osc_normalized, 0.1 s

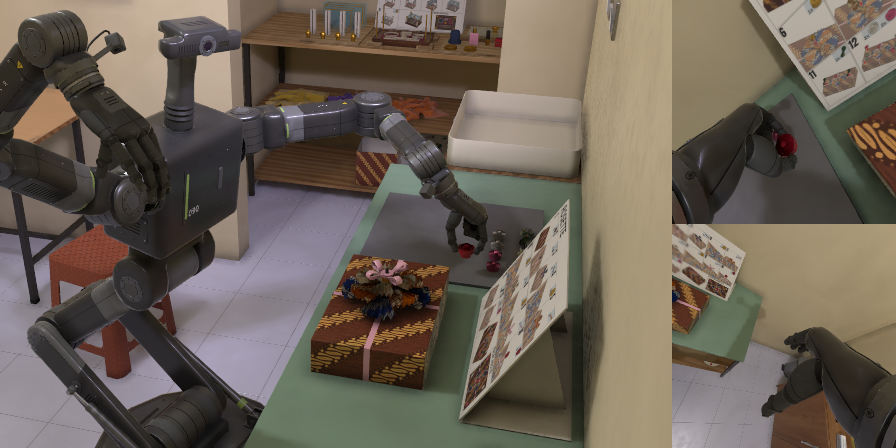R 353 -484 482, 0 0 -100, 100 0 0, 96, tips 15 -12 123, 21 106 124, 4 106 125, -13 107 122, -28 104 102. L 605 286 78, 0 0 -100, -97 -26 0, 18, tips 15 -24 124, 15 -70 125, 6 -44 65, -10 -41 58, -21 -40 52. Base. Camera 1149 -1321 977, -43 78 -45, 87 49 1

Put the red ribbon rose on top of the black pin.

[0.000, 0.000, 0.000, 0.000, 0.000, 0.000, -1.00, 0.000, 0.000, 0.000, 0.000, 0.000, 0.000, 0.000, 0.000, 0.000, 0.000, 0.000, 0.000, 0.000, 0.000, 0.000, -0.013, -0.059, 0.130, 0.000, 0.000, 0.000, 0.92, 0.000, 0.000, 0.000, 0.000, 0.000, 0.000, 0.000, 0.000, 0.000, -0.006, -0.004, -0.007, 0.000, 0.000, 0.000, 0.000, 0.000, 0.000]
